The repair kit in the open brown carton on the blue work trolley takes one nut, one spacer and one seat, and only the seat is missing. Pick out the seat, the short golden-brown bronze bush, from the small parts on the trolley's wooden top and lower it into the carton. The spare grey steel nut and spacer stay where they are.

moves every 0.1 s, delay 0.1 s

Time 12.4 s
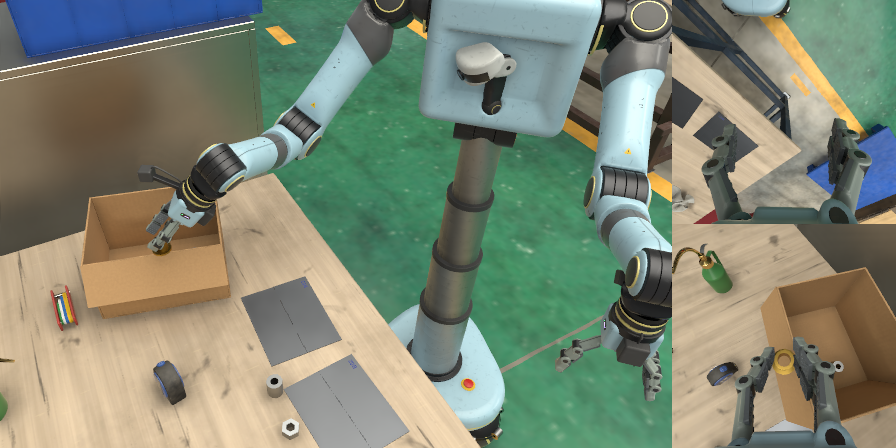C543 R416690449435576498496499600025e482675520 L609690373500600500596500472104e630660445

R460504535500485497500
R463514533500485497500
R468526529500485496500
R478538521500486496500
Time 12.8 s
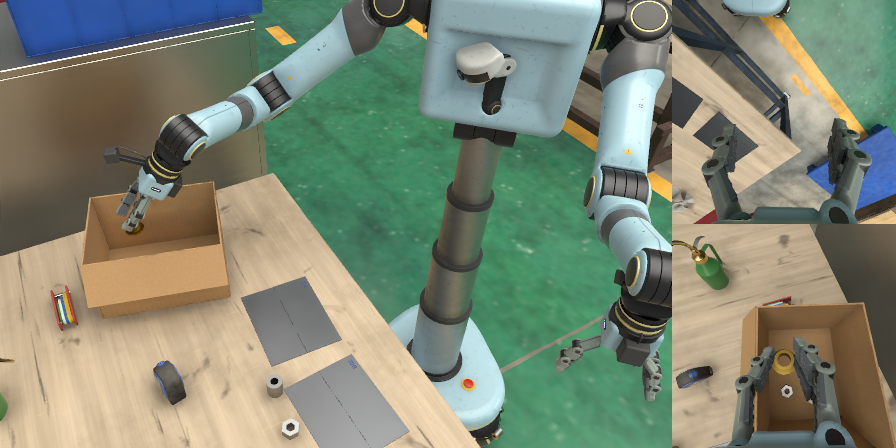C543 R397695465442580484472499596025e464663548 L609690373500600499596500472104e630660445

R487547513500487497500
R495553507500489498500
R500554503500492498500
R501550501500495499500
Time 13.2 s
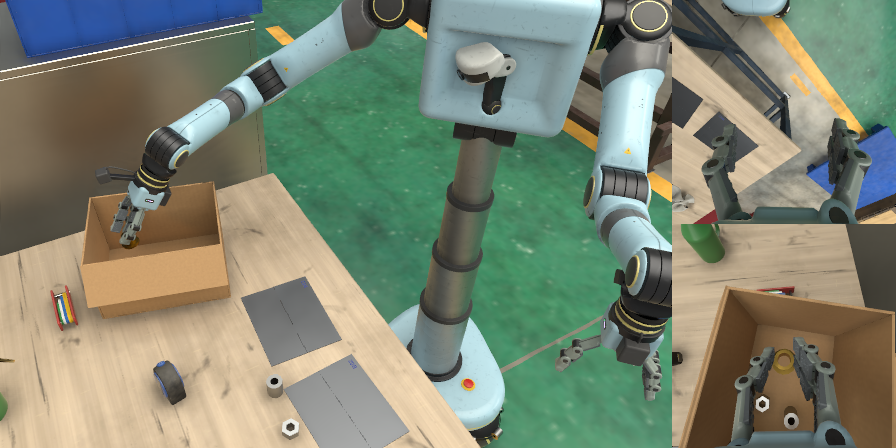C543 R392716470449582474455500589025e466666551 L609690373500600499596500472104e630660445

R501545501
R502537501 L501500500
R502530501
R502522501
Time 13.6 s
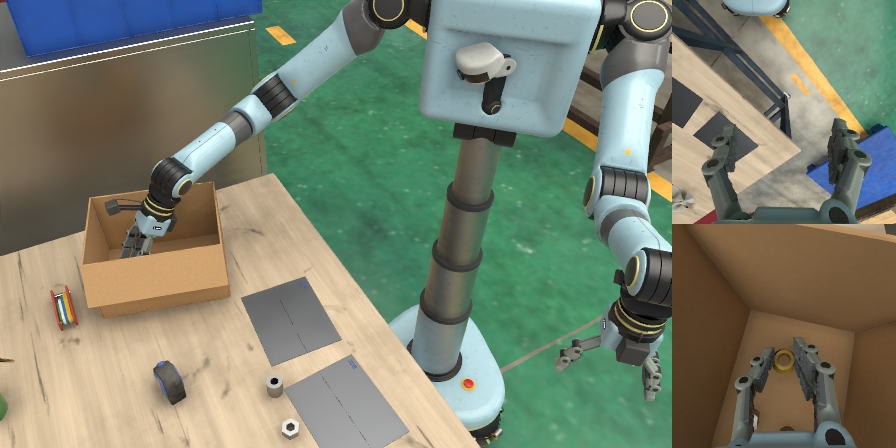C543 R392732470451583473452500588025e470671547 L609690373500600499596500471104e630660445

R502516500
R501511500
R501507500
R501503501
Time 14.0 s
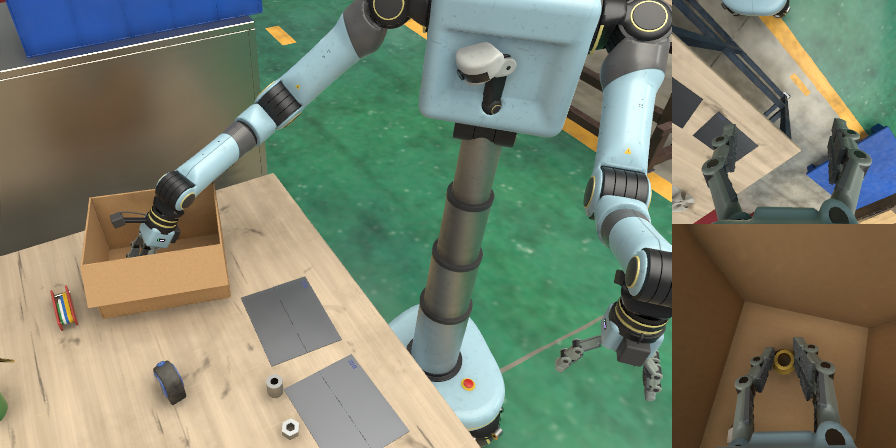C543 R392740470451583473452500588025e473674543 L609690372500600499596500472104e630660445

hold
hold
hold
R500500500501500500525
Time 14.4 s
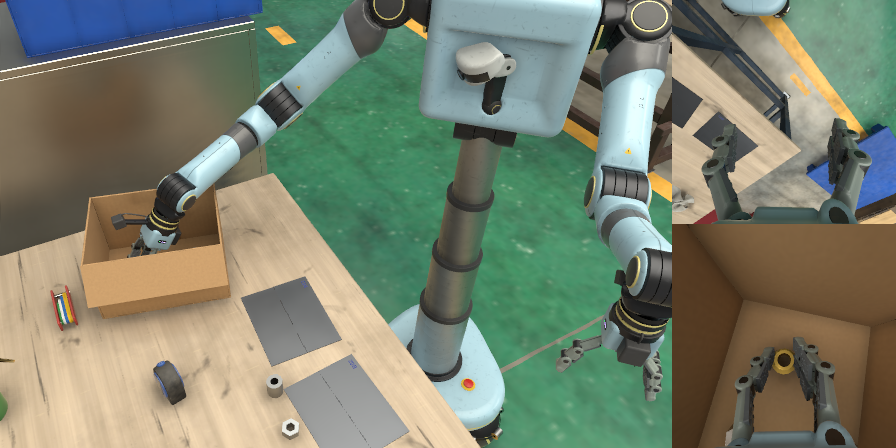C543 R392741470450582473452500588025e473674543 L609690373500600499596500472104e630660445

hold
hold
hold
hold
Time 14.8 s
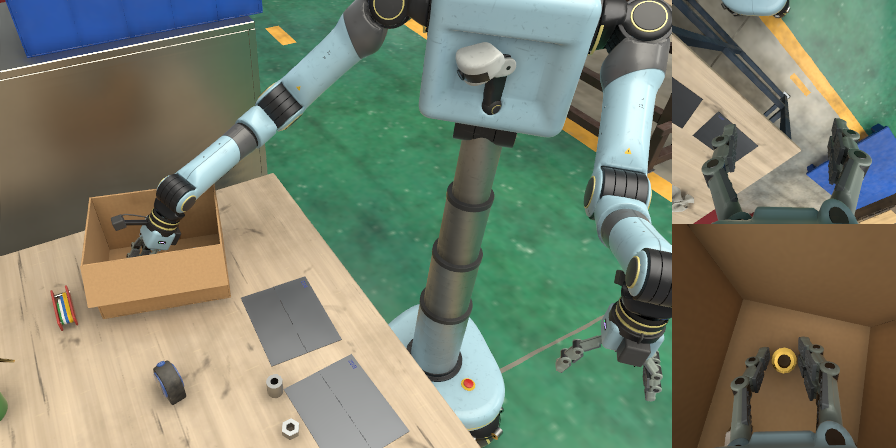C543 R392741470450583473452499588050e473674543 L609690372500600499596500472104e630660445

hold
R500496500
R500490500
R500482501
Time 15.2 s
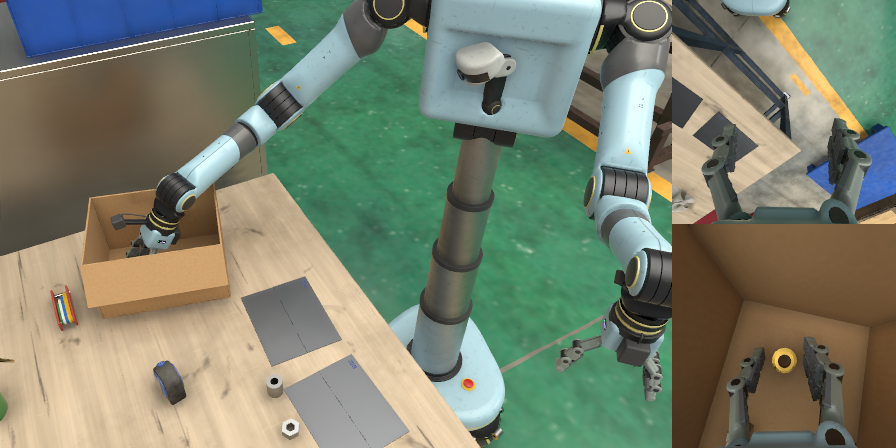C543 R392740470450583473452499588050e473674543 L609690372500600499596500472104e630660445

R500474501
R501466500
R500458499
R500455500
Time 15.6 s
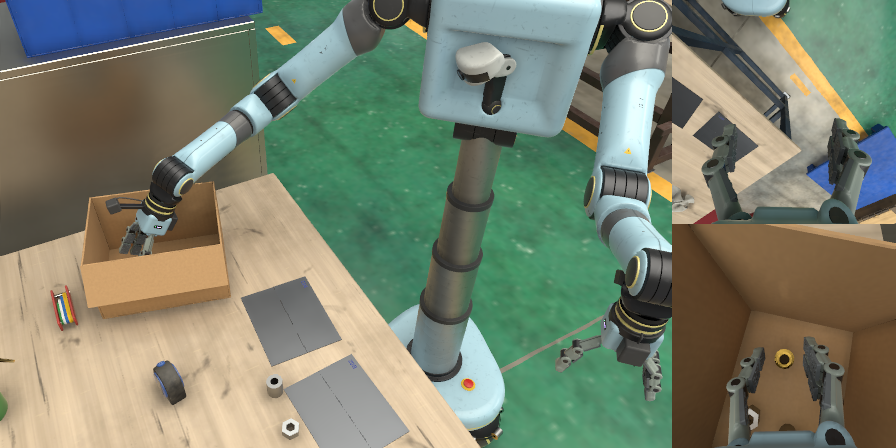C543 R392727470450583473452499588050e470671548 L609690373500600500596500472104e630660445

R501454500
R503455501500500499540
R506455503500500499540
R510455505500500500540
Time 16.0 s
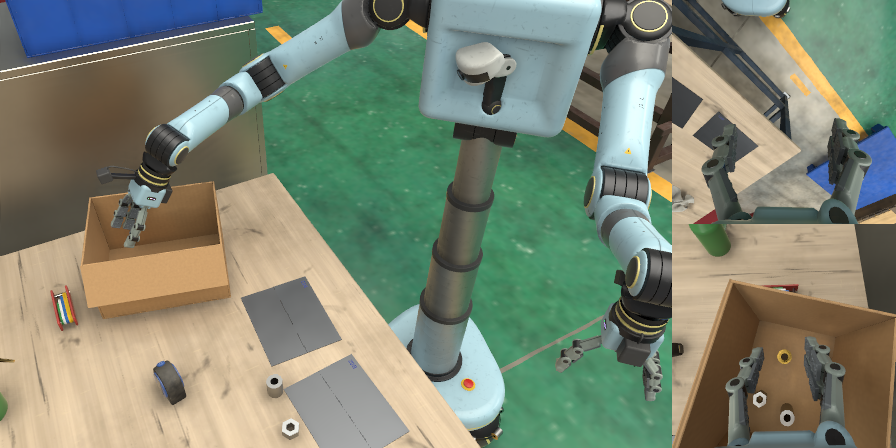C543 R394705471450583473452500588063e461659556 L609690372500600500596500472104e630660445

R514457508500500500540
R515463508500500499528
R513472507500500499500
R509483505
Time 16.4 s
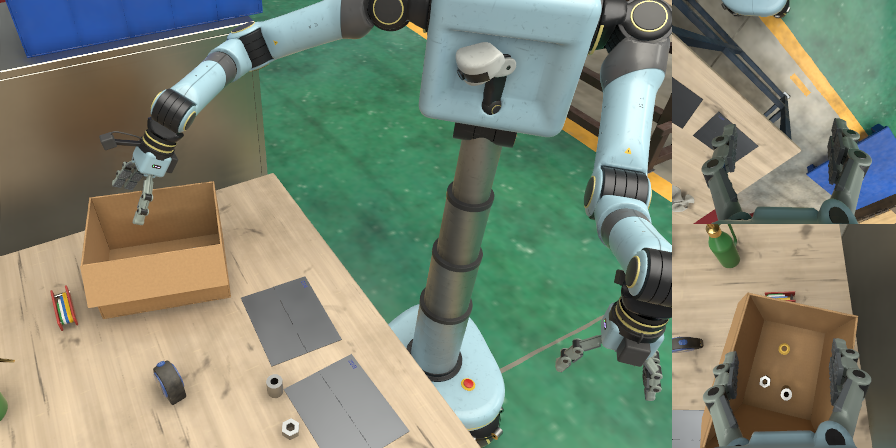C543 R399690474450583473452500588104e456647563 L609690373500600500596500472104e630660445

R505493502
R501498501
hold
hold
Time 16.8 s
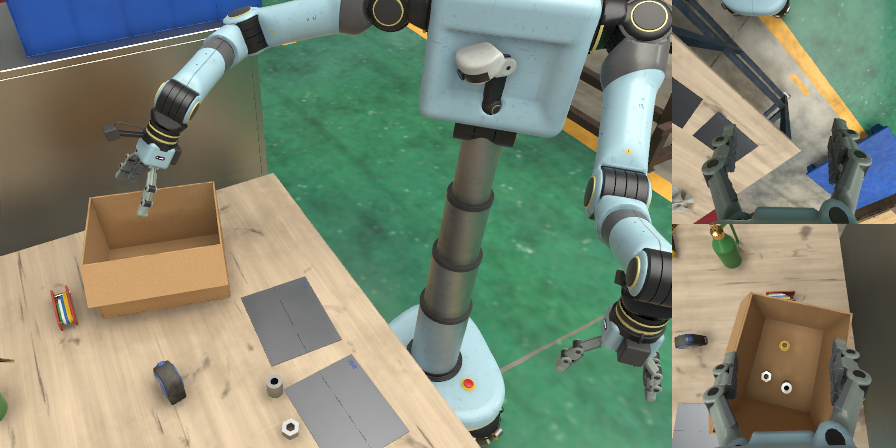C543 R401687475451583473452500588104e454639566 L609690372500600499596500472104e630660445

hold
hold
R501499501
hold
hold
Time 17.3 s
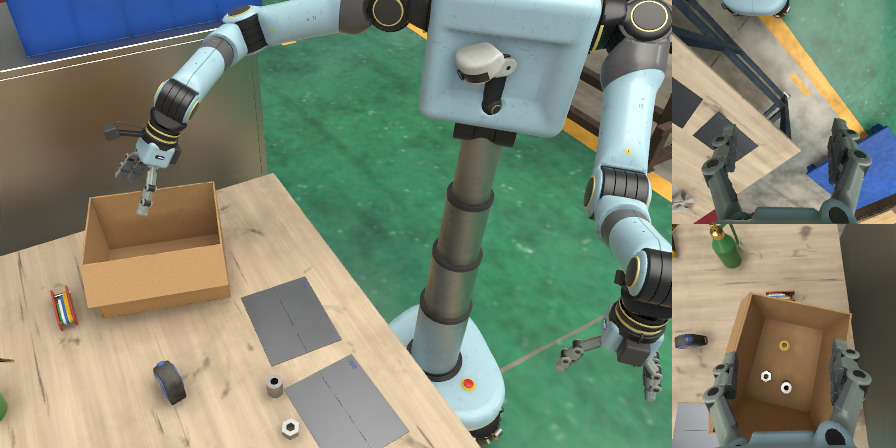C543 R401687475451583473452500588104e454639566 L609690372500600499596500472104e630660445

hold
hold
hold
hold
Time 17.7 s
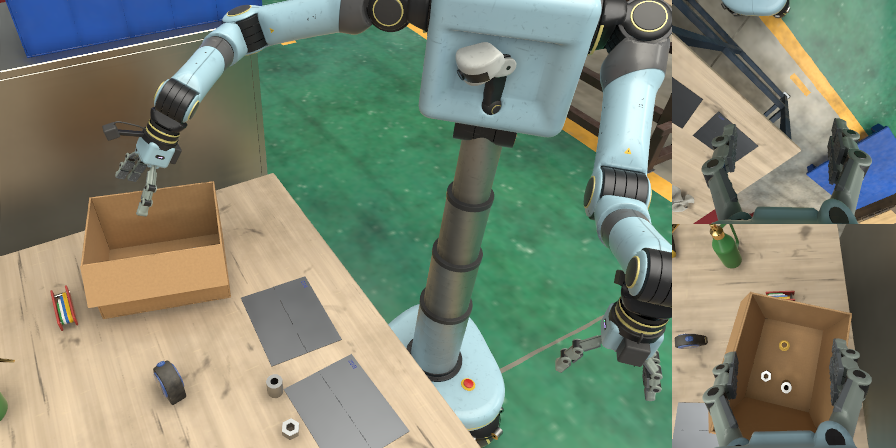C543 R401687475451583473452500588104e454638566 L609690372500600499596500472104e630660445

hold
hold
hold
hold
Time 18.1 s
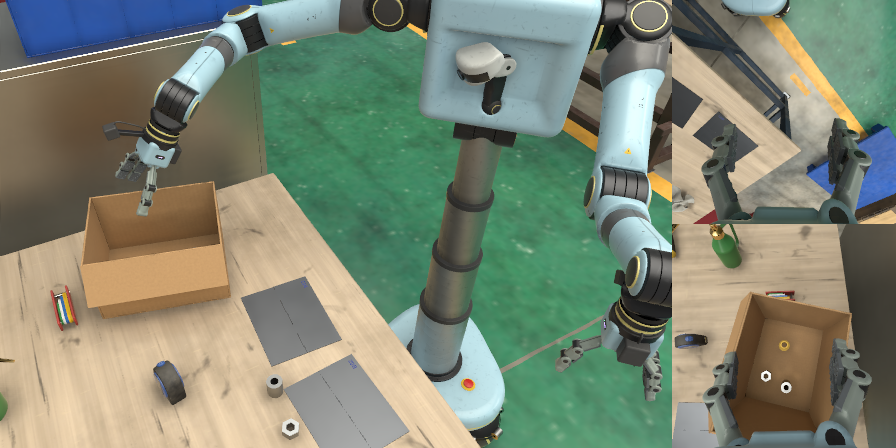C543 R401687475451583473452500588104e454638566 L609690373500600499596500472104e630660445

done
